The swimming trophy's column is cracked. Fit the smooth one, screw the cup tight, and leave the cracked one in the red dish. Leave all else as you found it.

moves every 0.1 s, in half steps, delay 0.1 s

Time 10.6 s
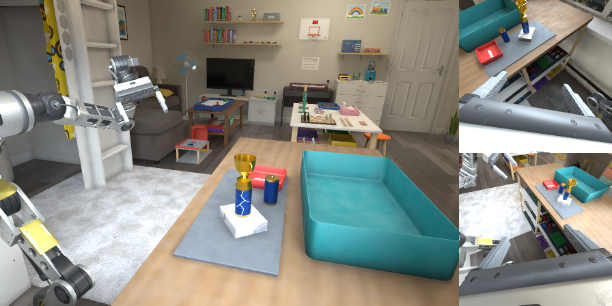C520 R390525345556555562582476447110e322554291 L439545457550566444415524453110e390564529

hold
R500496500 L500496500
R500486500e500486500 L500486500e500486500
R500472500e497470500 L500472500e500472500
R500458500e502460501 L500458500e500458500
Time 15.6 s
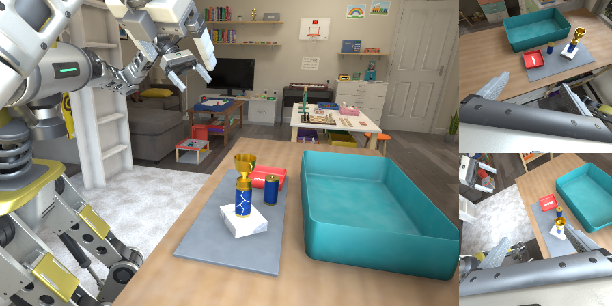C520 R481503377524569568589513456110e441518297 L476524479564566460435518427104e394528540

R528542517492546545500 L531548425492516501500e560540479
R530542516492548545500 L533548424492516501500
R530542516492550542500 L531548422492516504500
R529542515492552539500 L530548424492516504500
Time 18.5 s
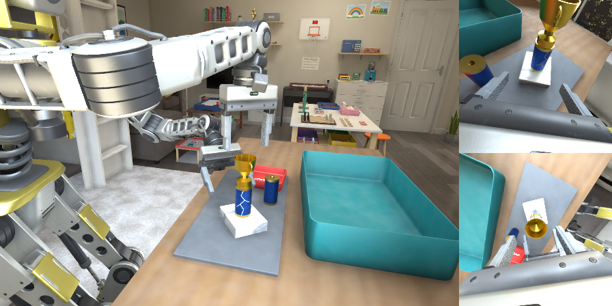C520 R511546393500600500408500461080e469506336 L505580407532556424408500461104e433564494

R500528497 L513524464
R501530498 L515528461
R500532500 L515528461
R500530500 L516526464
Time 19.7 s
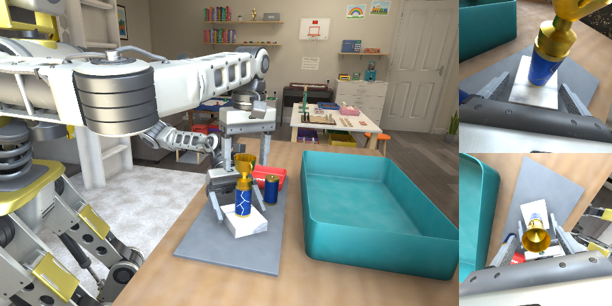C520 R511558392500600500408500461062e469512335 L511590393532556424408500461086e438565480

R500500500500500500460 L502500501501500498460
R500500500500494500490 L502500501501500498490
R500500500500460500490 L502500501501500498490
R500500500500422500490 L502500501501500498490
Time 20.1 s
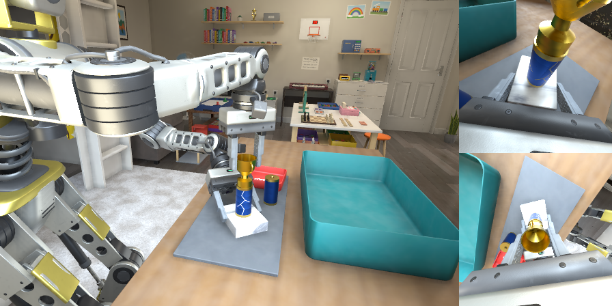C520 R511558392500600500410500456048e468512335 L511590393532556424408500461080e438565480

R502500501500402500500
R502500501500394500500
R502500501500390500500
R502500501500388500500
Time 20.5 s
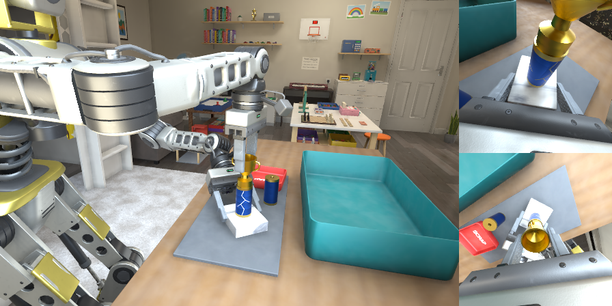C520 R511558392500600500464500407048e468512335 L511590393532556424408499461080e438565480

R500500500500388500500
R500500500500390500500
R502500501500390500500
R502500501500390500500
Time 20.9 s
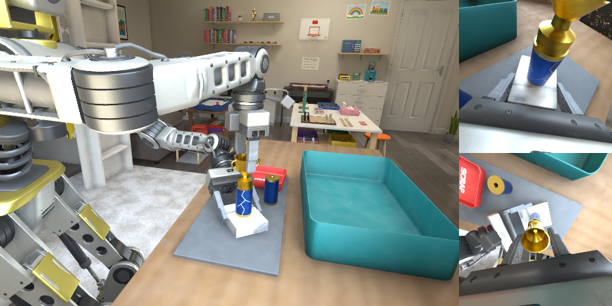C520 R511558392500600500545500411048e468511334 L511590393532556424408499461080e438565480

R502500501500390500500
R499498502500390500500
R499498502500388500500
R499500502500388500500
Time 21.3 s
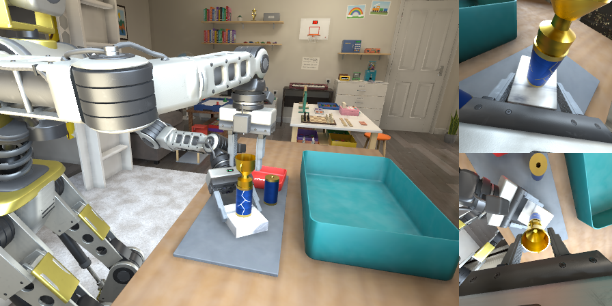C520 R511557392501600500596499473048e468511334 L511590393532556424408500461080e438565480

R499500502500390500500
R499500502499390502500
R499500502499390502500
R499500502499396502500
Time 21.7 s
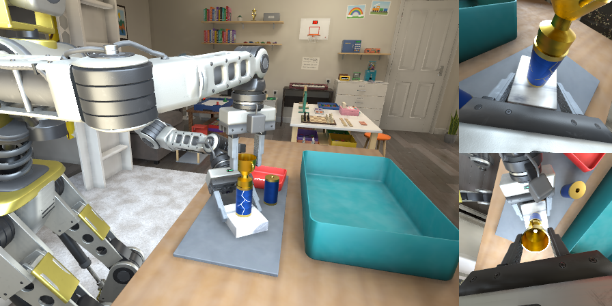C520 R511557392501600500585500553048e468510334 L511590393532556424408500461080e437565480

R499500502500434500500
R499500502500482500531
R499500502499526502500
R499500502499560502500
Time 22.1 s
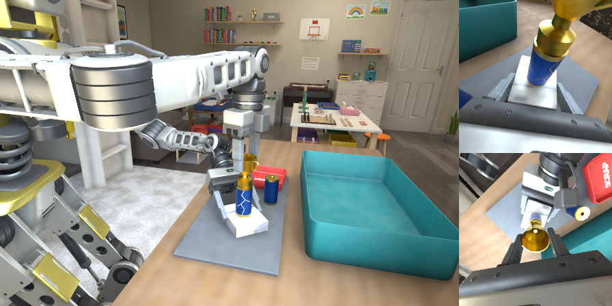C520 R511557392501600500561500579048e468510334 L511590393532556424408500461080e437565480

R499500502500586500500
R500500500500604500500 L500500500501500498500
R500500500500612500500
R498500499500612500500
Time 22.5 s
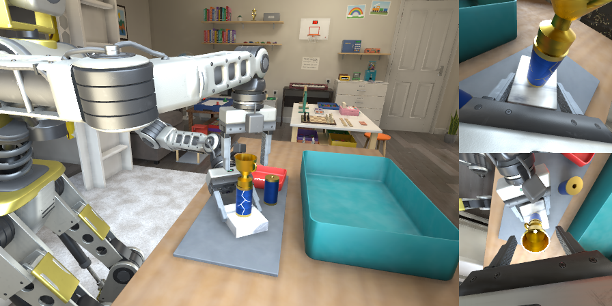C520 R511557392500600500597500524079e468511335 L511590393532556424408500461080e438565480

R498500499502610501500
R500500500502610501500
R500500500500610500500
R500500500499610502500
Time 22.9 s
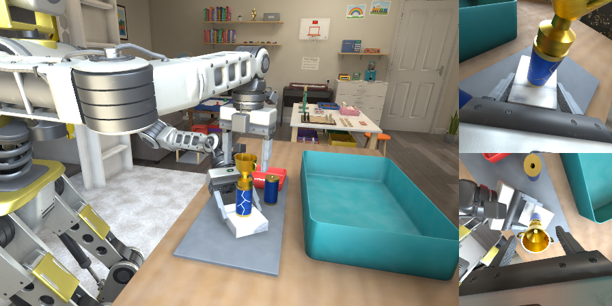C520 R511557392500600501583500444079e468511334 L511590393532556424408500461080e438565480

R500500500500610500500
R500500500500610500500e502492501
R500500500500610500500
R500498500500610500500
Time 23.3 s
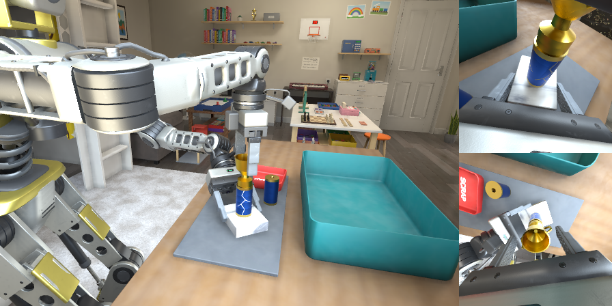C520 R511557392500600500515500401079e468511335 L511590393532556424408500461080e437564480

R500500500500610500500
R500500500500602500461
R498500499500564500500
R498500499500524500500
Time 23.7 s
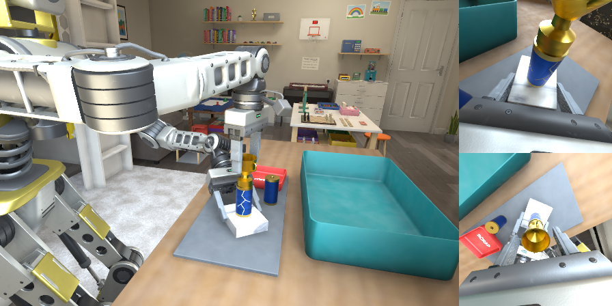C520 R511557392500600500442500418053e468511335 L511590393532556424408500461080e437564480

hold
hold
hold
R500500500499500502490
hold
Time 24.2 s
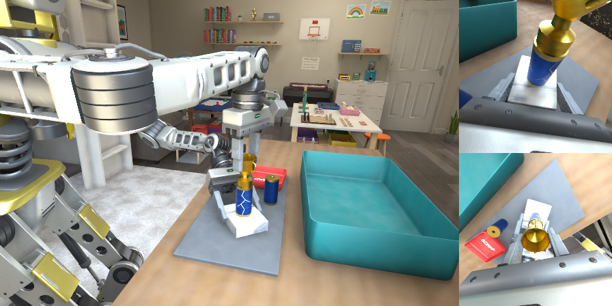C520 R511557392500600501439501421047e468511334 L511590393532556424408500461080e437564480

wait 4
R498500499
hold
hold
R498500499500470500500
R498500499500438500500
R498500499499414502500
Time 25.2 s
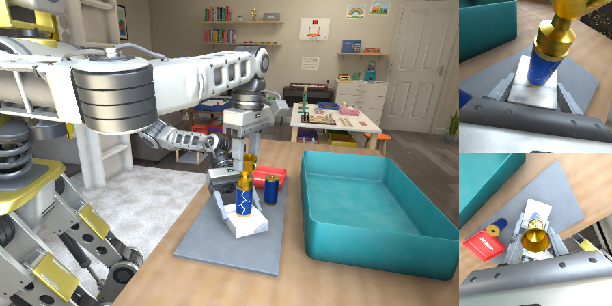C520 R511557392500600501446501416047e468511334 L511590393532556424408500461080e437564480

R500500500499398502500
R500500500500390500500
R498500499500390500500
R498500499500390500500
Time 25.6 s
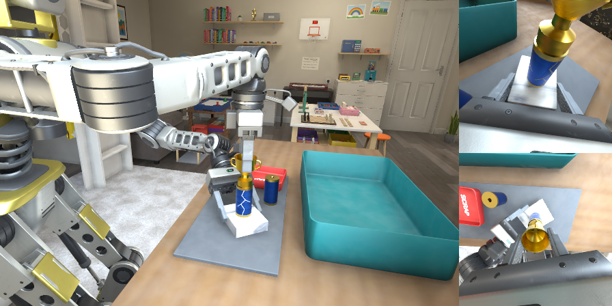C520 R511557392500600500515500401047e468511334 L511590393532556424408500461080e437564480

R500500500500390500500
R500500500500390500500
R500500500500390500500
R499500502500388500500
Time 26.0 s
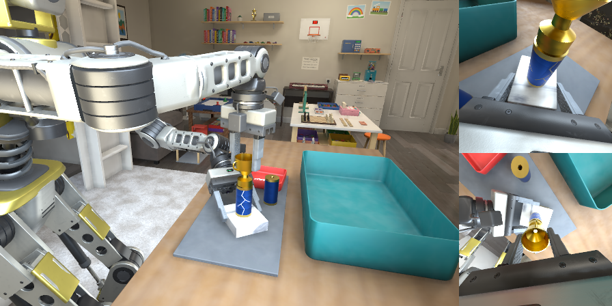C520 R511557392500600500583500445047e468510334 L511590393532556424408500461080e437564480

R499500502500388500500
R499500502500390500500
R499500502500390500500
R499500502500388500500
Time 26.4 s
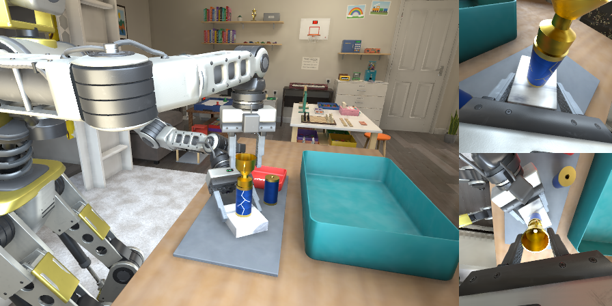C520 R511557392500600500597500525047e468510334 L511590393532556424408500461080e437564480

R499500502502396501500
R499500502502436501500
R499500502502482501533
R499500502500526500500
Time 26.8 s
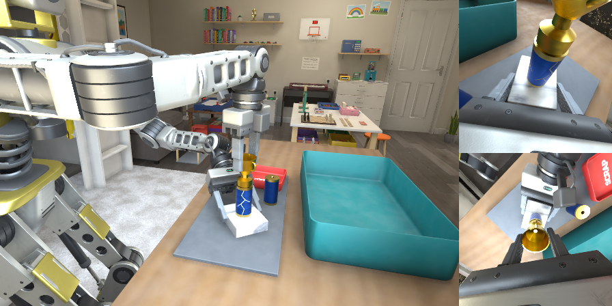C520 R511557392500600500559500581047e468510334 L511590393532556424408500461080e437564480

R500500500500560500500
R500500500500586500500
R500500500500602500500
R500500500500608500500
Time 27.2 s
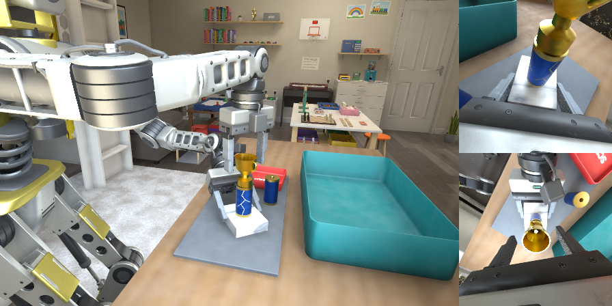C520 R511557392500600500585500552080e468510334 L511590393532556424408500461080e437564480

R500500500500610500500
R500500500500610500500
R500500500500610500500
R500500500500612500500
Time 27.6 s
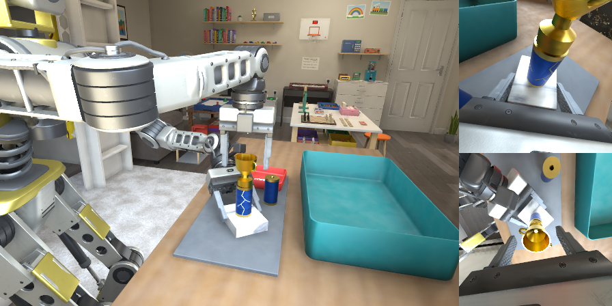C520 R511557392500600500596500473080e468511335 L511590393532556424408500461080e437564480

R500500500500612500500
R500500500500610500500
R500500500500610500500
R500500500500610500500
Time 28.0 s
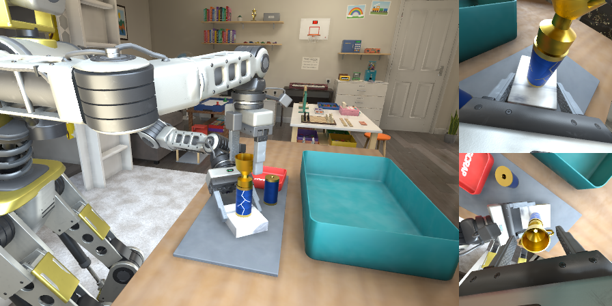C520 R511557392500600500544500410080e469511335 L511590393532556424408500461080e437564480

R500498500500610500500
R500498500500610500500
R500500500500600500460
R498502499500562500500e500494497
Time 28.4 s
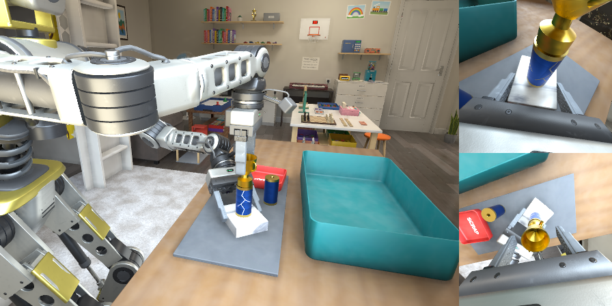C520 R511557392500600500463500407080e468512335 L511590393532556424408500461080e437564480

R498500499500520500500
R500500500500476500500
R500500500498442499500
R500500500500414500500
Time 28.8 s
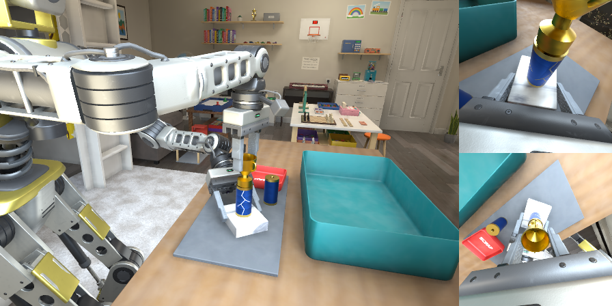C520 R511557392500600501446500416047e468511334 L511590393532556424408500461080e437564480

R500500500500396500490
R500500500500392500500
R500500500500390500500
R500500500500390500500
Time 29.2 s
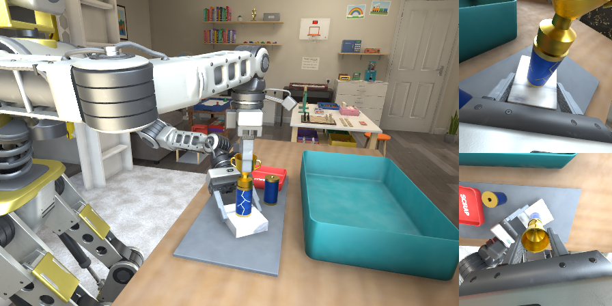C520 R511557392500600500515500401047e468511334 L511590393532556424408500461080e437564480

R500500500500390500500
R500500500500388500500
R499500502500388500500
R499500502500390500500
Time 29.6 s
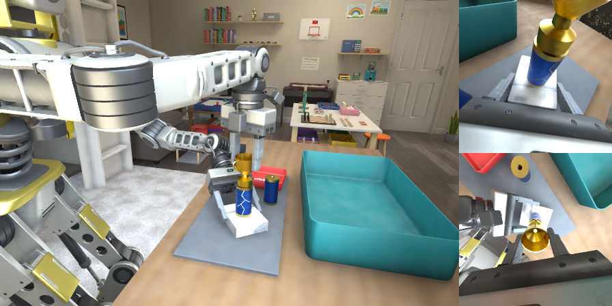C520 R511557392500600500583500445047e468510334 L511590393532556424408500461080e437564480

R499500502500390500500
R499500502502390501500
R499500502502390501500
R499500502502388501500
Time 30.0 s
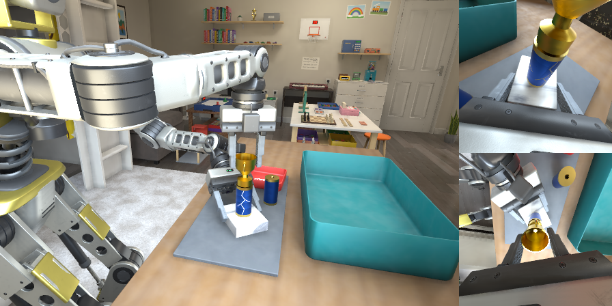C520 R511557392500600500597500524047e468510334 L511590393532556424408500461080e437564480

R499500502500396500500
R499500502500436500500
hold
R497500500500496503500
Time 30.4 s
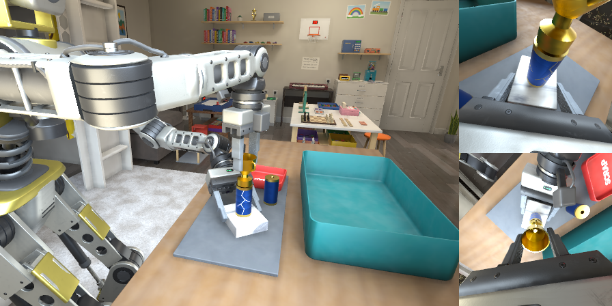C520 R511557392501600500559500581047e468510334 L511590393532556424408500461080e437564480

hold
hold
R499500502500500500533
R499500502500504500500
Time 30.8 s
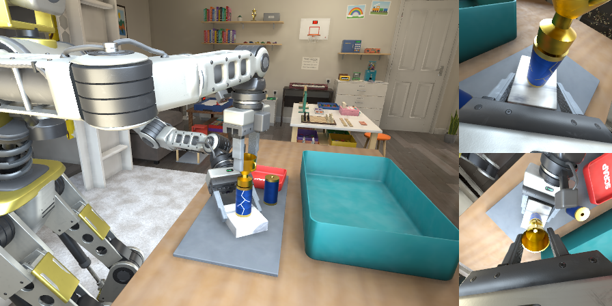C520 R511557392500600500558500582047e468510334 L511590393532556424408500461080e437564480

R499500502499536502500
R500500500499570502500
R500500500500594500500
R498500499500606500500
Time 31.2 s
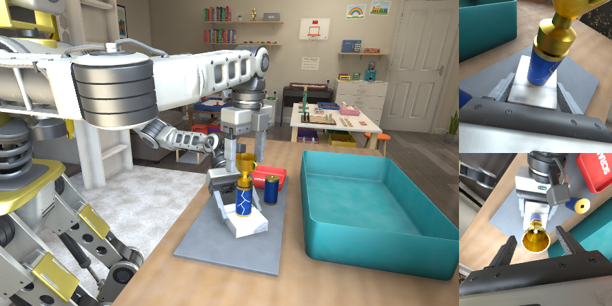C520 R511557392500600500577500564080e469510335 L511590393532556424408499461080e437564480

R500500497500610500500
R501500498500610500500
R500500500500610500500
R500500500500610500500
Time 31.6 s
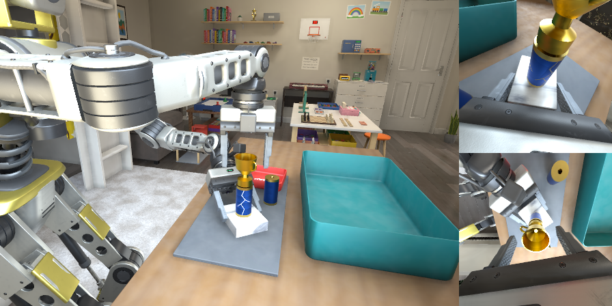C520 R511557392500600500599500488080e468510334 L511590393532556424408500461080e437564480

R500500500500610500500
R500500500500610500500
R500500500500610500500
R500500500500612500500
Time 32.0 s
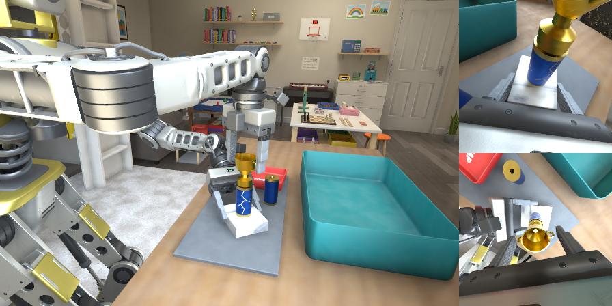C520 R511557392500600500558500419080e468511334 L511590393532556424408500461080e437564480

R500500500500612500500
R500500500500610500500
R500500500500608500500
R500500500500600500460
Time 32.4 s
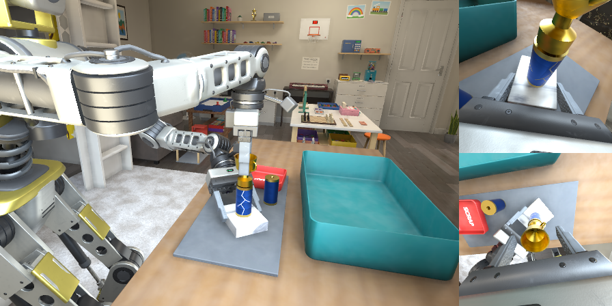C520 R511557392500600501478501402080e468512334 L511590393532556424408500461080e437564480

R500500500499564502500
R500500500499518502500
R498500499500470500500
R498500499500432500500
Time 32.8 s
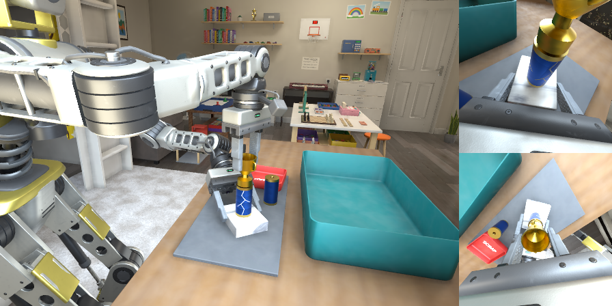C520 R511557392500600500436500423047e468512335 L511590393532556424408500461080e437564480

R500500500500406500500
R500500500500394500490
R500500500500390500500
R500500500500390500500
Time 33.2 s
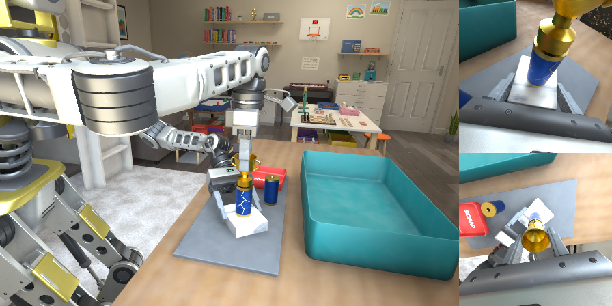C520 R511557392500600500495500400047e468512335 L511590393532556424408500461080e437564480

R500500500500390500500
R500500500500390500500
R500500500500390500500
R500500500500390500500
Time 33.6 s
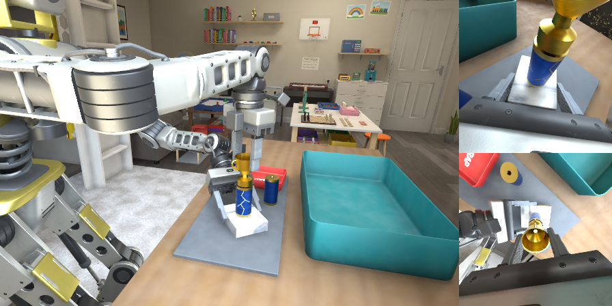C520 R511557392500600500570500429047e469511335 L511590393532556424408500461080e437564480

R499500502500388500500
R499500502502388501500
R500500500502390501500
R498500499502390501500 L500500500
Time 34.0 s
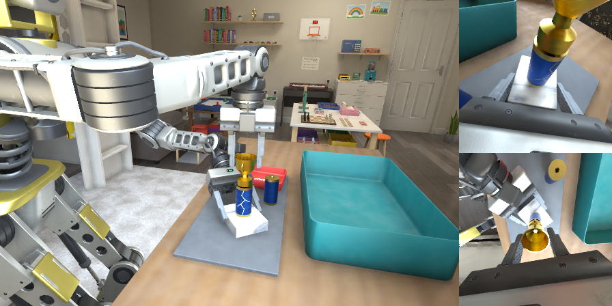C520 R511557392500600500600500504047e468511335 L511590393532556424408500461080e437564480

R497500500500390500500
R498500499500398500500
R500500500499436502500
R500500500499482502532
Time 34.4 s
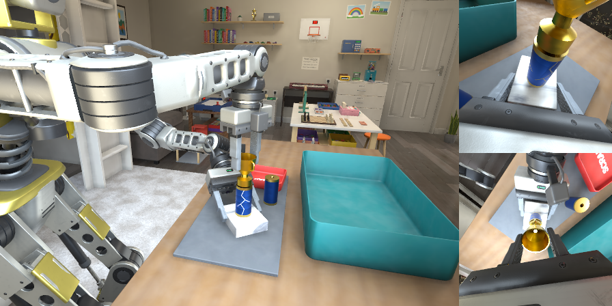C520 R511557392501600500566499575047e468510334 L511590393532556424408500461080e437564480

R500500500500532500500
R500500500500570500500
R500500500500592500500
R500500500500604500500e502494501
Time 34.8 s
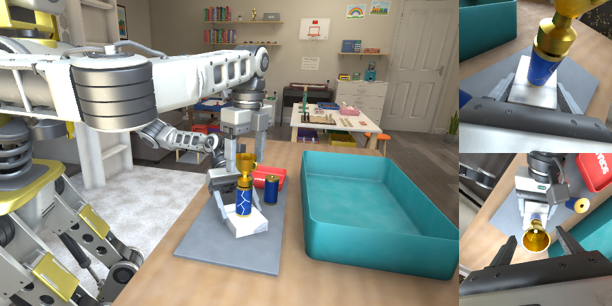C520 R511557392500600500577500563079e468510334 L511590393532556424408500461080e437564480

R500500500500610500500
R500498500500610500500
R500500500500610500500
R500500500500610500500
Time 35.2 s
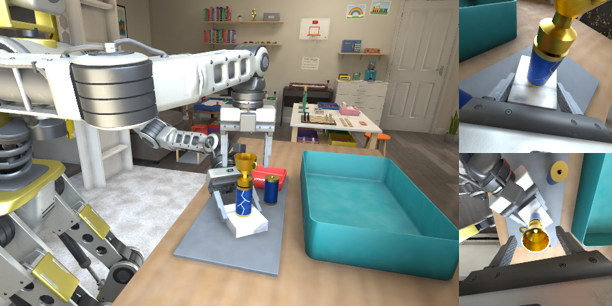C520 R511557392500600500599500488079e468510334 L511590393532556424408500461080e437564480

R500500500500610500500
R500500500500610500500
R500500500500612500500
R500500500500612500500
